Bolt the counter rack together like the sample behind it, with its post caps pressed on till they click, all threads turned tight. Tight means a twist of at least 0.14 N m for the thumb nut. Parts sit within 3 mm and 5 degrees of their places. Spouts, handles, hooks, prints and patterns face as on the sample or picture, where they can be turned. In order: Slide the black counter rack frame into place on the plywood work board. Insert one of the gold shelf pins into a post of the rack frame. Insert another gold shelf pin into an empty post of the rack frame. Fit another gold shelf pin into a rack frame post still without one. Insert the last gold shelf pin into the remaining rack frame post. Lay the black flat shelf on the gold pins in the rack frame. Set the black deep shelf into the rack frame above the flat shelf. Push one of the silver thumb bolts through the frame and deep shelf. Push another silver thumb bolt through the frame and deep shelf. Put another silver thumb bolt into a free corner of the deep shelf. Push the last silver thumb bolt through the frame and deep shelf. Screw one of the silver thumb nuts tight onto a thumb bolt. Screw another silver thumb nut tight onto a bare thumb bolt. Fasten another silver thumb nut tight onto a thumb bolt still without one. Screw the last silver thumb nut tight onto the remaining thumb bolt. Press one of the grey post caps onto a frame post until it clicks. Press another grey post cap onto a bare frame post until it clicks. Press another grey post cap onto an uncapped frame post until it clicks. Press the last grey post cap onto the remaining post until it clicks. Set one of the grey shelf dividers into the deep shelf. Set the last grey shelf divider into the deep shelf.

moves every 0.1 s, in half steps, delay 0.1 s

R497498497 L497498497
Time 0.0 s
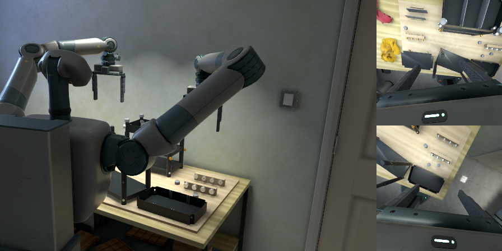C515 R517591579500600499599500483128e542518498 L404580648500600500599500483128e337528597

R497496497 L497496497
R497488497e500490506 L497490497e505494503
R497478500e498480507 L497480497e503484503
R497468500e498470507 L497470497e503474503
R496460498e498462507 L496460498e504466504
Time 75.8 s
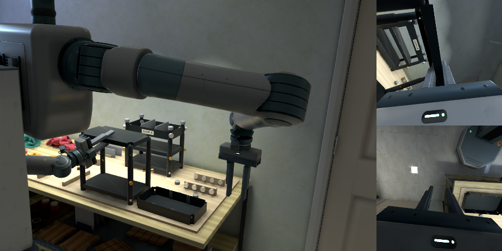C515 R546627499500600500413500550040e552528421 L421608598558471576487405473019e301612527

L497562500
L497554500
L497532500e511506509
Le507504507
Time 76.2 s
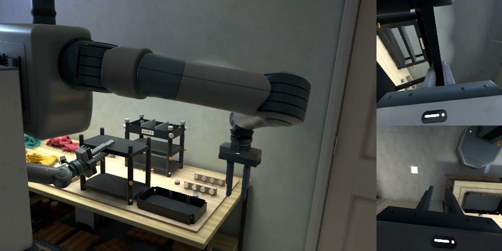C515 R546627499500600500413500550040e552528421 L421619599558470576487405473019e303613529

hold
hold
hold
L499498499
L499502499
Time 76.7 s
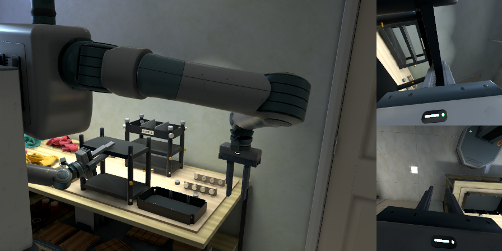C515 R546627499500600500413500550040e552528421 L421621599558471576487405473019e303613529

L499506499501498499500
L499506499
L499506499
L497506500
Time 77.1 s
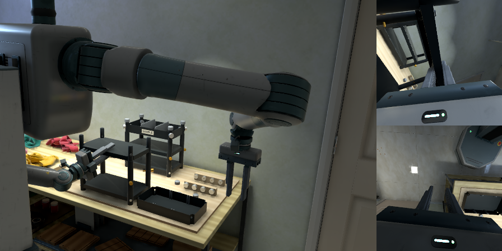C515 R546627499500600500413500550040e552528421 L421622598557471576487405473019e304614529

L497498500
hold
hold
hold
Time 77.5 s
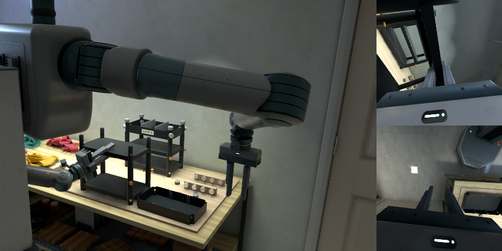C515 R546627499500600500413500550040e552528421 L421622598557471577487405473019e304614529

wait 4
L497500503
L496500501
hold
L496500498
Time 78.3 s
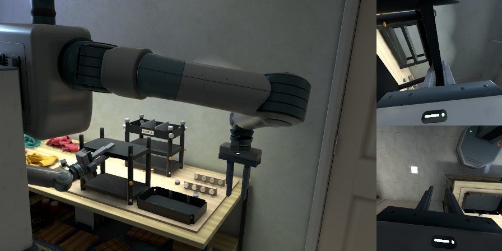C515 R546627499500600500413500550040e552528421 L421622599557471577487405473019e304614529

L496500496503502503500
L497500497503504503500
hold
L499494499
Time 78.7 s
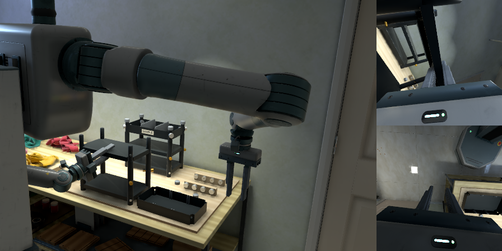C515 R546627499500600500413500550040e552528421 L421623598558471576488404473019e304613529

L500494500501504499500
L499496501501502499500
L497496503
L496496501503498497500
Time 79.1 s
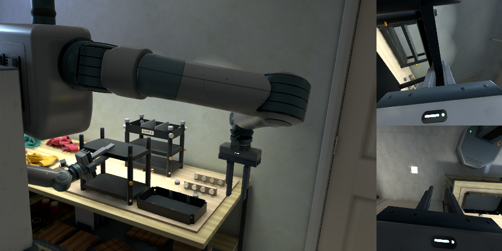C515 R546627499500600500413500550040e552528421 L421623598559472576488404474019e303613530

L497496500503496497500
hold
L497496497503494500500
L497496497
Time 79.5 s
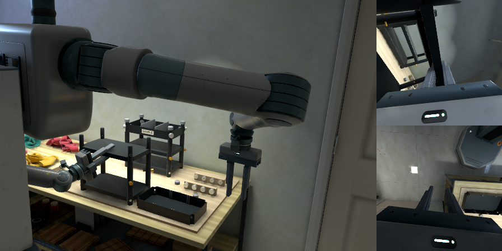C515 R546627499500600500413500550040e552528421 L421623598558471576487405473019e304614529

L500496497501494499500
L500496500
L499496501501498499500
L497496503501502499500
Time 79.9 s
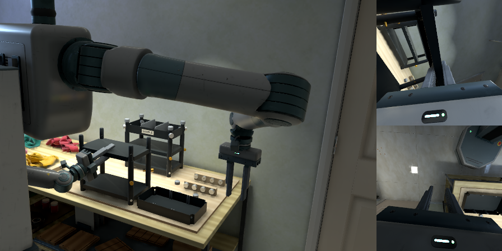C515 R546627499500600500413500550040e552528421 L421623598556471577488404473019e305614528

L496496501
hold
L496496501503502500500
hold
